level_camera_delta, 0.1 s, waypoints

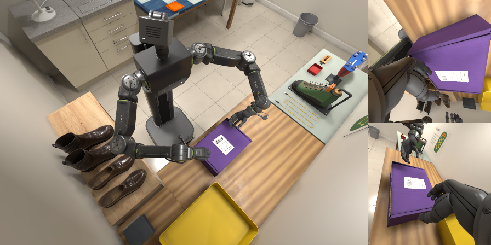R 102 865 239, 10 98 19, 99 -10 1, 45, tips 13 10 105, 18 68 105, 3 68 105, -10 68 102, -23 70 92. L 321 896 403, -62 22 -75, 28 -83 -48, 45, tips 13 -11 104, 18 -68 106, 3 -68 105, -10 -68 102, -23 -70 92. Base. Camera 1086, 1 90 43, 100 -2 0

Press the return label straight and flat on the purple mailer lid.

done
